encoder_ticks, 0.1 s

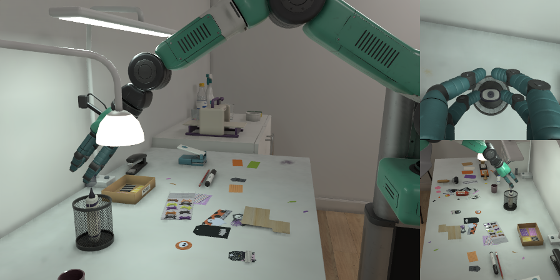R joints 81 50 73 4 21 83, 187 -730 910, 12 -58 -81, -98 -21 1, 6, tips 18 -12 145, 18 10 144, -18 21 147, -18 -21 147. Torso joints 737. Camera 810 -307 1138, -95 -23 -22, -23 97 0
2966,2617,2884,2096,2282,2997,6,18,-12,145,18,10,144,-18,21,147,-18,-21,147,737

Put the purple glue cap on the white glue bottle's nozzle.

2965,2624,2884,2098,2274,2995,6,18,-12,145,18,9,143,-18,11,144,-18,-11,144,737
